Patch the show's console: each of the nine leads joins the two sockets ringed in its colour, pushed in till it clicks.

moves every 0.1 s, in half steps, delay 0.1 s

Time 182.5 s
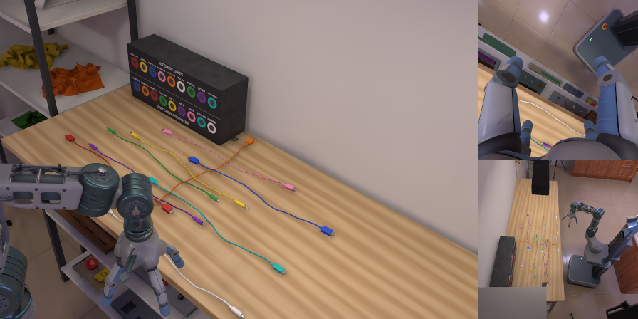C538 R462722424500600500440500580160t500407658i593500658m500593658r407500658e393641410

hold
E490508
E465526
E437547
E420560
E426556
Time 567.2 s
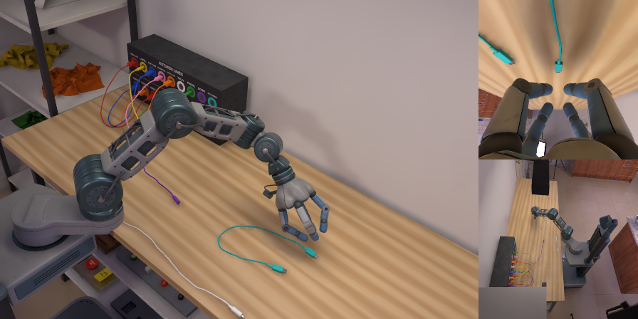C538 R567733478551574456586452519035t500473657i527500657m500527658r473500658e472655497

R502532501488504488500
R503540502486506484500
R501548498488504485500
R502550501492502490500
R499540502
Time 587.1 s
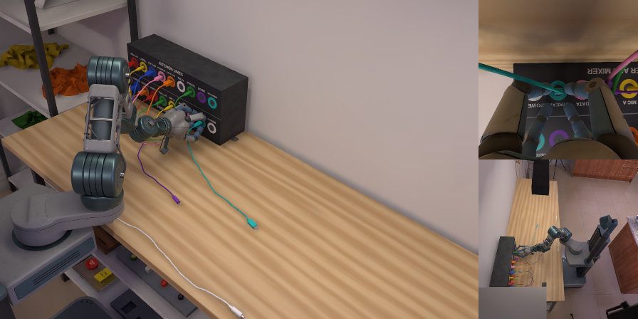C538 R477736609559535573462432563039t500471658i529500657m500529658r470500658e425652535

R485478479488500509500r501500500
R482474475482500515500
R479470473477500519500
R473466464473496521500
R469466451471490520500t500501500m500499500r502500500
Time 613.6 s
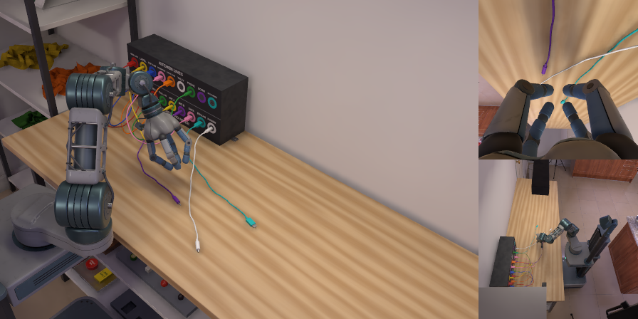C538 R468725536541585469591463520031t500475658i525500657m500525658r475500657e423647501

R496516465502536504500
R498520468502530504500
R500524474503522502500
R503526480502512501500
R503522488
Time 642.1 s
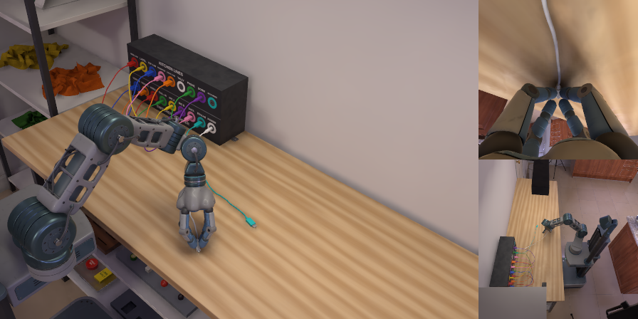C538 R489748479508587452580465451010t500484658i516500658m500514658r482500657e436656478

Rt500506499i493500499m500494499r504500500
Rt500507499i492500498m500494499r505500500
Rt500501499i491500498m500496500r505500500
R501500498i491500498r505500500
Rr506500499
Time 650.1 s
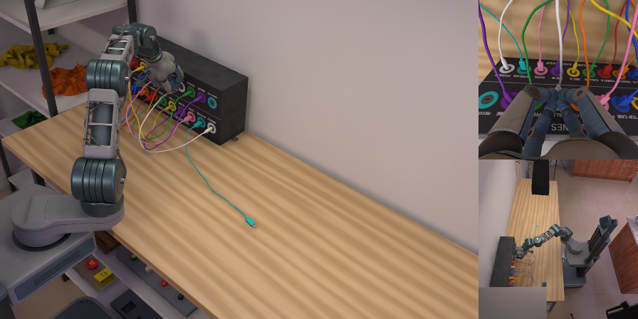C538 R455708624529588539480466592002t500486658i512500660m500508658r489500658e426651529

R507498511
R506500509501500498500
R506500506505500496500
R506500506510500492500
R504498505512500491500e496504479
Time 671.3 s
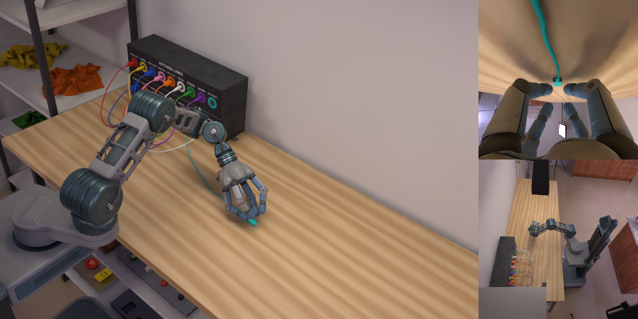C538 R527745505547562437583444508035t500473657i527500658m500527658r473500658e456667516

hold
R500504500
hold
Rt500499501
Ri502500500
Rt500498501
hold
Ri503500501
Rt500504501i497500501m500493500r507500500
R502504501t500511501i490500501m500487500r513500500
Rt500511500i489500500e501512498
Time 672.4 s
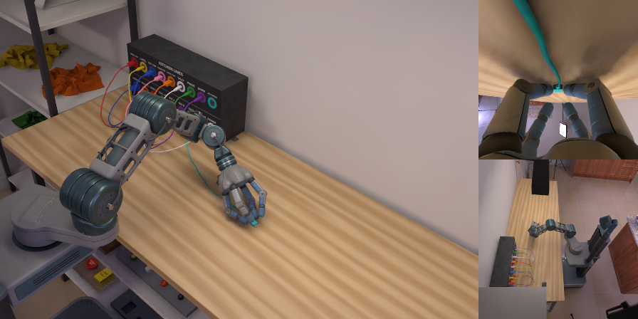C538 R527747505547561437583444507032t500475657i526500657m500526658r474500658e456669517

Rt500499499i502500500m500493499r507500499
Rt500505497i495500497m500497498r503500498
R501504498t500508496i491500495m500496496r504500496
hold
Ri492500497
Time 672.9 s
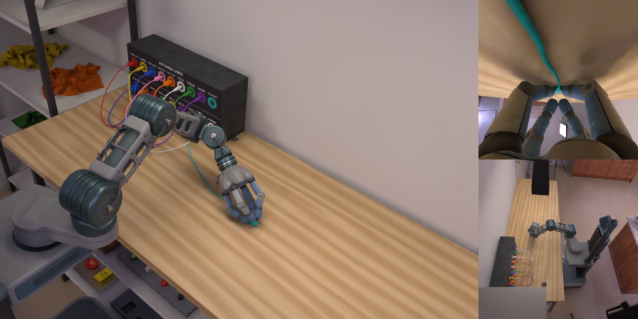C538 R527748505547561437582444507015t500479658i522500658m500513656r487500656e456670517

hold
R499504497
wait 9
R500502500
R500500500
R498496499
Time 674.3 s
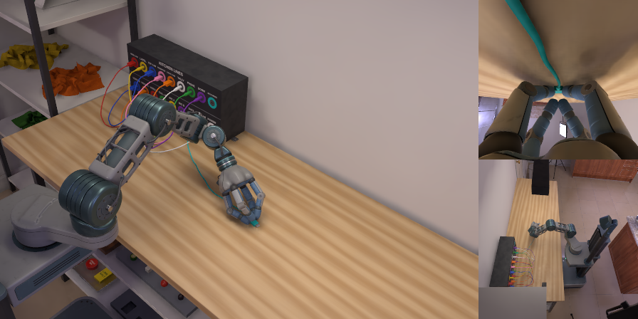C538 R527748505548562437582444507014t500479658i522500657m500512654r488500654e456670517

R498492499
R499490502
R498488503t500504498i493500497m500501501r499500501
R497484505
R494478506
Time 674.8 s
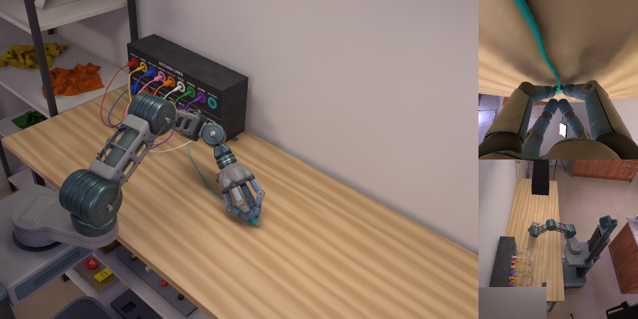C538 R527746506547562437583444508013t500480658i524500658m500513655r487500655e456669516

R494476506t500503499i492501497
R495474509
R495474509i491501497
R495478509i491501497
R494484506i491501497
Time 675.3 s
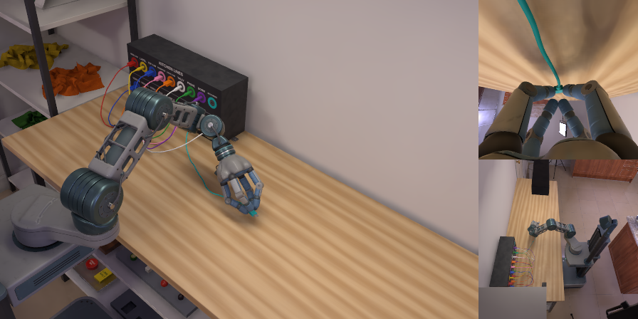C538 R525739508547562437583444508014t500480658i524500658m500513655r487500655e454666517

R496492502i491502496
Ri491502496
Ri491502496
Ri492502497
Rt500503499i494501497
R499498502500498500500t500501500i498500499
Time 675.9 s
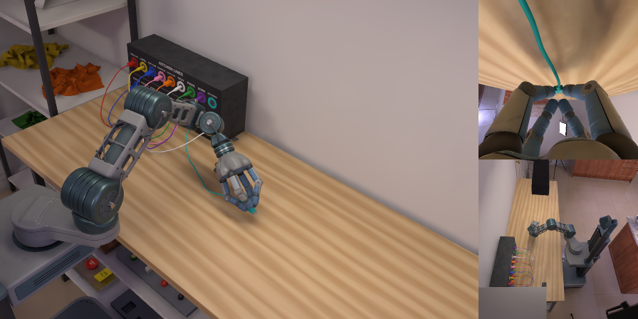C538 R525737508547562437583444507014t500480658i524500658m500513655r487500655e454664517

R498496503500496500500t500499500i501500500m500501500r499500500
R495494504500492500500t500498500i501500500m500502500r498500500
R495492504500490500500
R495492504500490500500
R497494505500490500500
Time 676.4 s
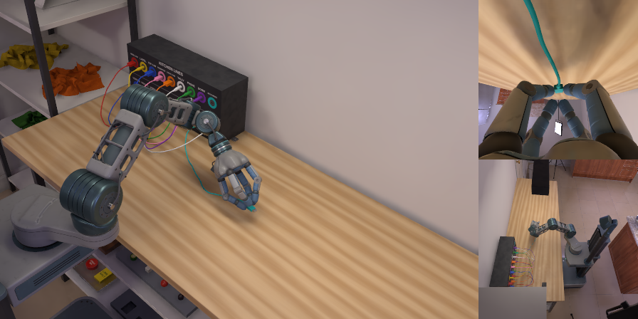C538 R524736509551562440582444512018t500477658i526500659m500515655r485500655e452663515

R498496503
Rt500501499
hold
hold
Ri499500499
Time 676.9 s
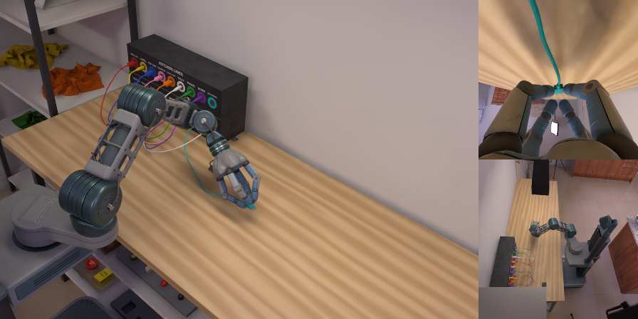C538 R524735510553562442581444515018t500478658i526500659m500515655r485500655e450661514

hold
R499506502
R499516502
R498530503
R498540503
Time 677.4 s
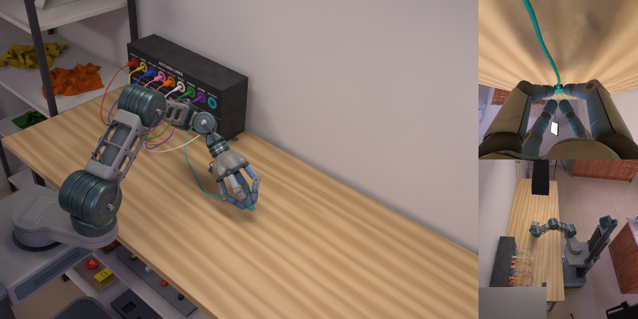C538 R524737510553562442581444515018t500478658i526500658m500515655r485500655e450662514

R498540503
R497536501t500500501
R497528501
R500518500
R500508500i499500500
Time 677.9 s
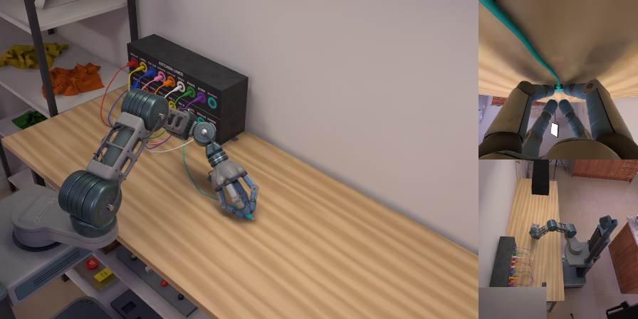C538 R523747511553561442581444515019t500477659i526500658m500515655r485500655e451667517

R500504500t500501499
R500502500
hold
Ri501500501
Rt500498499i505500501m500504500r496500500
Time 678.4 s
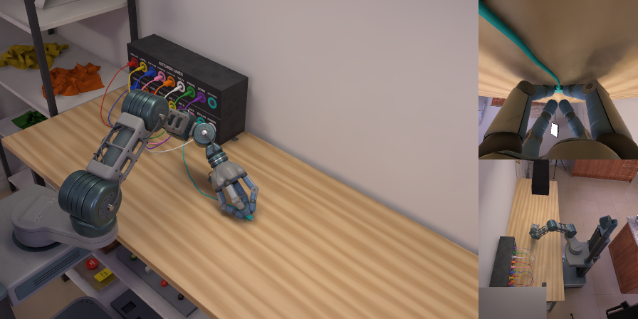C538 R523748511553561442581444515019t500477658i524500658m500515655r485500655e452667517

Rt500494499i508500501m500510501r490500501
R500500500499498502500i509500500m500510501r490500501
R500498500t500495500i509500501m500508502r492500502
R500498500500498500500i509500501
R500500500500498500500i504500501
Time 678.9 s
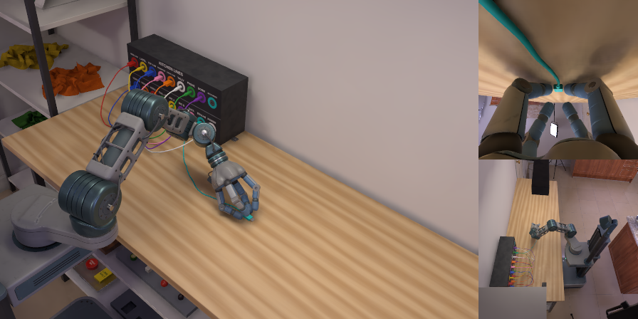C538 R523747511553562442582444516033t500472657i528500657m500525657r475500657e451667517

Rt500502500i498500500m500497499r503500499
Rt500504498i493500498m500494497r506500497
R500500500
Rt500500501i500500501m500504501r496500501
Rt500498502i503500502
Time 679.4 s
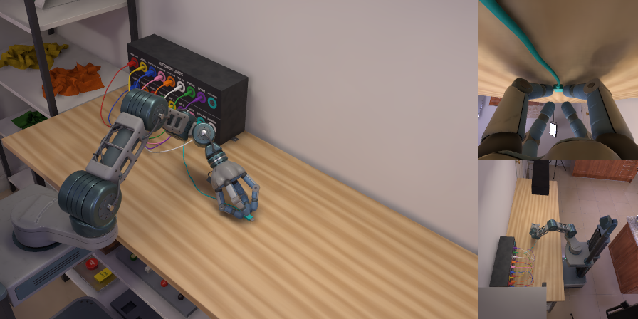C538 R523747511554562443581444517028t500475655i524500655m500521655r478500655e451667517

Rm500505502r495500502
hold
hold
R500502500500498500500
R501506498500494500500
hold
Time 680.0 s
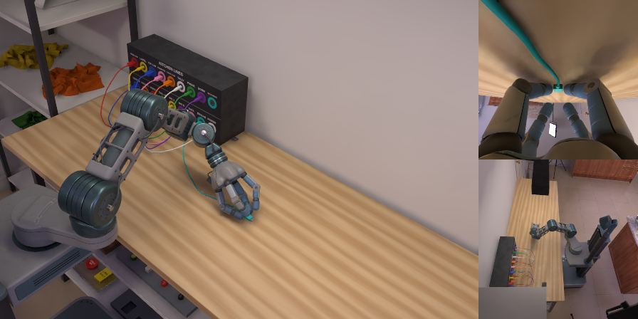C538 R523747511555561443581444518035t500473657i527500657m500527657r473500657e451666516

hold
hold
Ri502500501
R503504499t500504501i496500501m500495501r505500501
Rt500511500i489500500m500489500r511500500
R501504498t500511500i489500500m500488500r512500500
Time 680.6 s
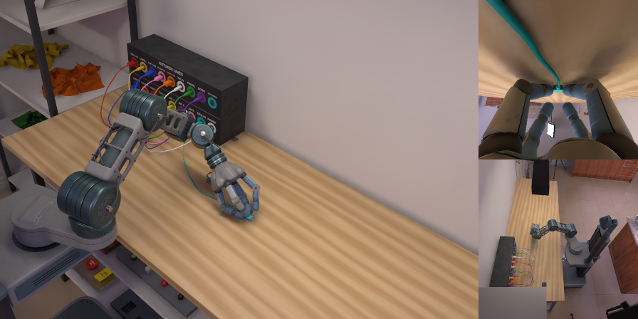C538 R523748511555562444581444519029t500476658i524500657m500525658r475500658e451666516

Rt500500498i498500498m500498498r502500498
R501504498t500502497i495500496m500499497r501500497
hold
Rt500502498i495500497
R501504498
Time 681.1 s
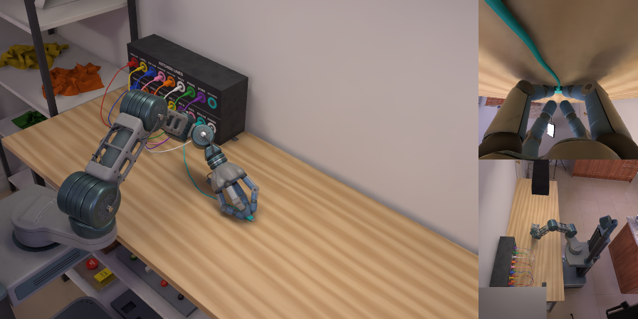C538 R523748511555562444581444519021t500478657i522500657m500517655r483500655e451666516

hold
R500504500
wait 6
R500498500
R499494502
R496488502500498500500t500501500i497500499m500502501r498500501
R495482504i498500499m500503501r497500501
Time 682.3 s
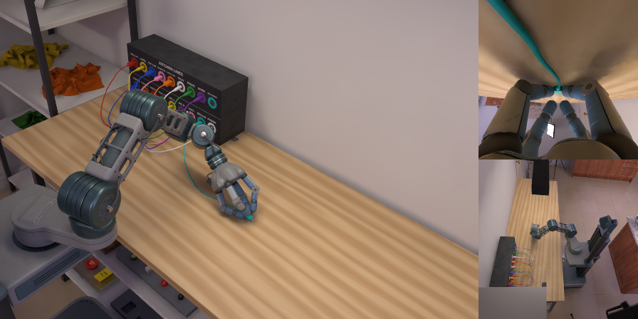C538 R523748511555562444581444519021t500477656i522500656m500517655r483500655e451666516

R495476504500496500500
R493470507500492500500e484484483
R489462514500484500500
R486456519500478500500
R483456527500470500500
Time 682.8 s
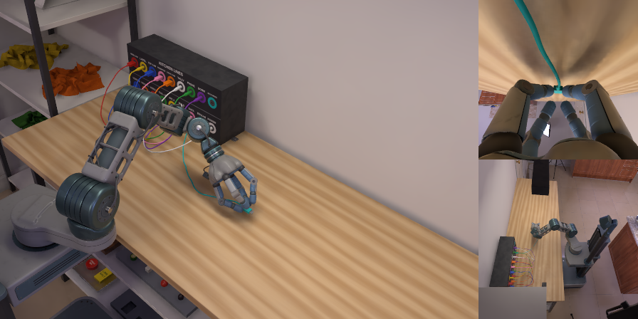C538 R522740513559562448579444525024t500476657i523500657m500520656r480500656e447661512

R483458532500464500500
R485462533500462500500
R485466536500462500500
R487468537500462500500
R485466536500462500500
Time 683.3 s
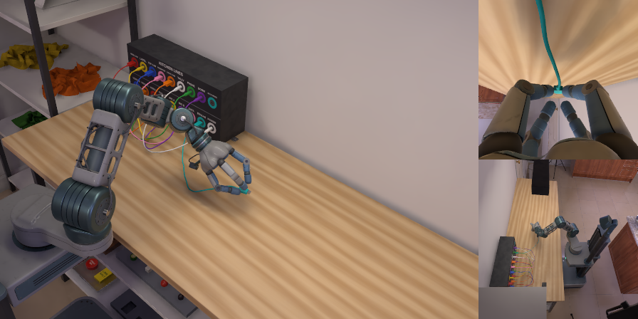C538 R518730522573562470567444549025t500476657i523500657m500520656r480500656e438651502

R485468536500462500500
R487468537500462500500
R487468537500460500500
R488468535500460500500t500503499i496499498m500499499r501500499
R486468534502462501500i495499498m500498499r502500499
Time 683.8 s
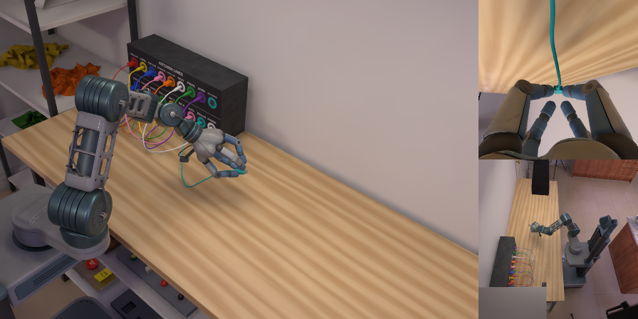C538 R515721533579561497546444569025t500476657i523500657m500520656r480500656e432643490

R487468537502462501500t500504499i495499498
R487468537500462500500i496499499
R488468535500462500500i496499499
R490468536500460500500t500502499i496499499
R489468538502460501500i497499499m500501501r499500501
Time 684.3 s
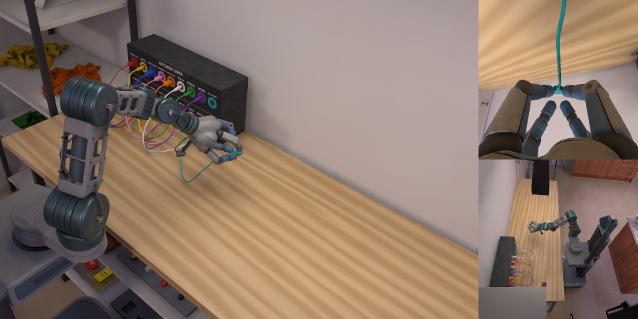C538 R511713543575561524519444581022t500477657i523500657m500518655r482500655e429638477

R489468538502462501500i496499498
R490468539500462500500t500503499i495499498m500499500r501500500
R490466539500460500500t500504499i494499498m500498499r502500499
R490468539500460500500t500503499i496499498m500499499r501500499
R490468539500460500500i495498498
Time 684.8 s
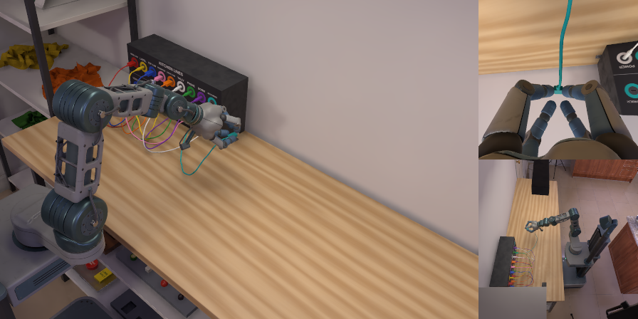C538 R508704554562561549489445582022t500477657i522500657m500518655r482500655e428636469

R492468540502460501500t500504499i495498498m500499500r501500500
R492468540501462503500i495498498
R492468540499462502500i495498498
R493468542500460500500t500503499i496498499m500501501r499500501
R492468544502460501500i495498498
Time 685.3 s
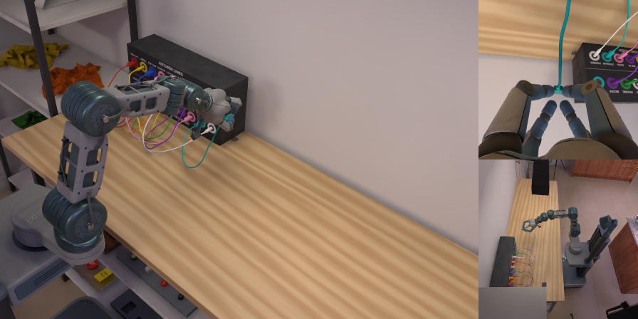C538 R505695565540562567461445574021t500477657i522500657m500517655r483500655e433637469

R491468541502462501500t500504498i495498498m500500499r500500499e549526523
R491468541502460501500i495498497m500499499r501500499e556530527
R490470543502460501500i495498497e560526539
R492472551500460500500t500503499i495498498
R491478565500462500500i495498498
